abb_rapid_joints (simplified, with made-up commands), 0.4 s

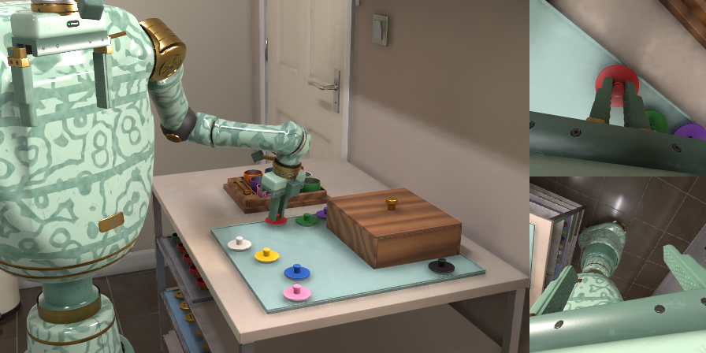R joints 129 53 -89 117 -106 133 -161, 344 -226 480, 0 0 -100, 0 -100 0, 110. L joints -31 36 34 108 86 -128 20, 149 536 35, -24 3 -97, 18 98 -1, 15. Torso joints 395. Base. Camera 1042 -780 670, -55 77 -32, 82 57 -1
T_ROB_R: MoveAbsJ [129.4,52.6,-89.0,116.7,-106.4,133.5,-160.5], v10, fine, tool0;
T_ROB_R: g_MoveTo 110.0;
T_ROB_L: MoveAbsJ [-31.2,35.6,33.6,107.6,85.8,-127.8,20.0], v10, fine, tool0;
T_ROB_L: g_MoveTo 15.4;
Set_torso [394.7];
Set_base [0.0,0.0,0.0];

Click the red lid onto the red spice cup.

T_ROB_L: MoveAbsJ [-35.1,36.8,41.3,110.4,89.7,-131.2,9.3], v150, fine, tool0;
T_ROB_L: g_MoveTo 9.0;
